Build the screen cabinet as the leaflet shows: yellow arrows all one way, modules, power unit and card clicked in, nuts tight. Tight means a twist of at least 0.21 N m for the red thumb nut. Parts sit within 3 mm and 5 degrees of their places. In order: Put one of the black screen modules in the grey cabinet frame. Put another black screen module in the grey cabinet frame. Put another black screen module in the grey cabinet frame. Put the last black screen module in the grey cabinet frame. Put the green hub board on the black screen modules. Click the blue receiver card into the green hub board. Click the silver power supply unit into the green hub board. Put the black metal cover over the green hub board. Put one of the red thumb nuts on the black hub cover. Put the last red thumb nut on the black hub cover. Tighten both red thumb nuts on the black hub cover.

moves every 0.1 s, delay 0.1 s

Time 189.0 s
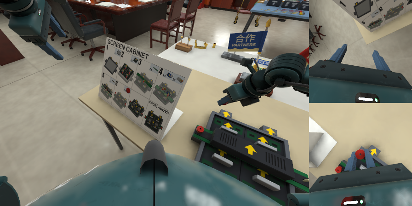C548 R567592332488592536596501529025e630537262 L422542352492588547510547412077e377519275 E500549

hold
hold
B500499497
B498495488
B496490476
B495484463
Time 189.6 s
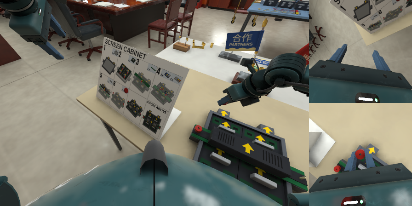C548 R568592332488592536596501529025e629537263 L423542352493588546510547412077e376519274 E500549

B493480452
B491476442
B490473434
B489470428
B488469424
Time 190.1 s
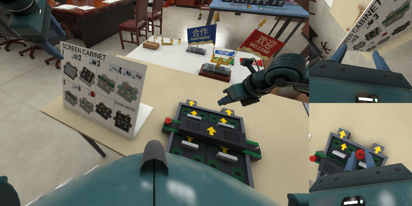C548 R567592332488592536596501529025e627537266 L422542352492588546510547412077e374519273 E500549

B488469423
B488469424
B489470427
B489472432
B491475439
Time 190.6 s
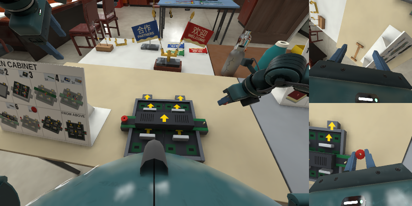C548 R567592332487592536596502529025e627537266 L422542352492588546510547412077e374519273 E500549

B492479449
B494484460
B496489471
R499500500500500499500 L499500500 B498494484
hold
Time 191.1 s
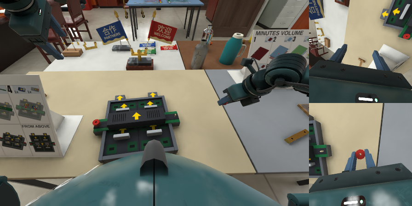C548 R567592333487592536596502529025e629537263 L422542352492588546510547412077e376519275 E500549

hold
hold
hold
hold
R488500499 L504512490498490495500
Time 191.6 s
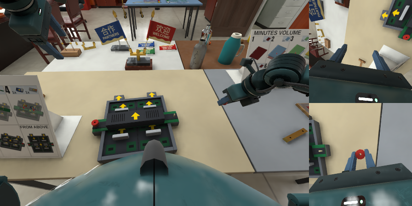C548 R567592332488592536596501529025e630537262 L422542352492588547510547412077e377519276 E500549

R474500499 L509525481496479489500
R460500499 L511531477495471485500
R449500499500499500500 L511530477494467484469
R442500498 L510528477494465485500
R440500498500499500500e464500551 L510526478493465486500
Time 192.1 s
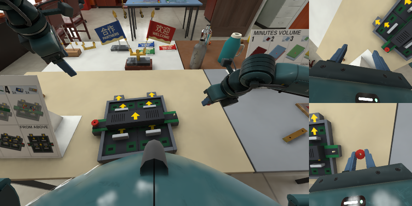C548 R548592332488592536595501530025e624538276 L427555342494593536557532425072e375522274 E500549

R443501498e461497547 L509525480493465487500
R450503498501499500500 L509525480493464489500e499504500
R463508498 L509525480493464490500e500504501
R476513499 L510524480493463491500e499505501
R489516500 L510526479492463492500e500506502
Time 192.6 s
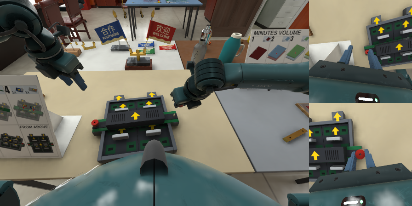C548 R522594331488592537595500531025e604538298 L433569331497598520597508476046e375525275 E500549

R497515500 L510526479492463493500e500507502
R500511500 L510527478492463494500e501506502
R500509500 L510529477492464496500
R500506500 L509528481493469497500
R500503500 L507526486495477498500
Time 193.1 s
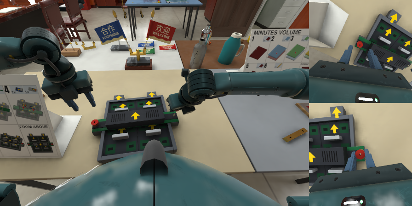C548 R521601330487592537595501531025e602542300 L438583320499600504591499541046e375529276 E500549

R500502500 L503521492497487499500
L501515497
L500510500
L500507500
L500504500
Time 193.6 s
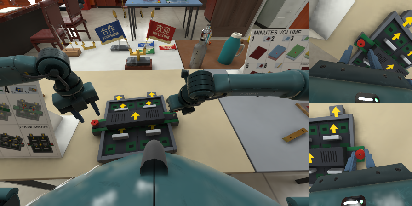C548 R521601331487592537595501531025e602542300 L439592317500600500583500556046e375532276 E500549

L500502500
L500501500
hold
hold
R498502497
R497503494
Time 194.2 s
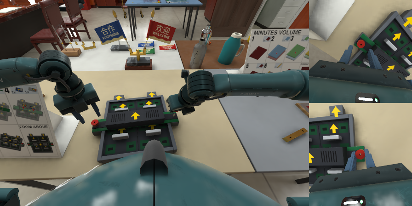C548 R521601330487592537595501531025e602542300 L439593317500600500583499556046e375533276 E500549

R498504495
R499503498
R500502500
R500502501
hold
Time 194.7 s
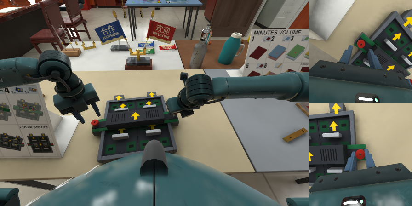C548 R520603329487592537595501531025e601543300 L439593317500600500583499556046e375533276 E500549

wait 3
R500500500
R500502500
R499504499
R499505499
hold
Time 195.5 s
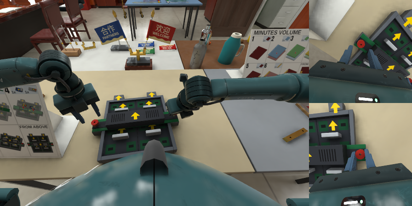C548 R519604329487592537595501531025e601544300 L439593317500600500583499556046e375533276 E500549

R500503500
R500503500
R500504500
R500504500
R500505500
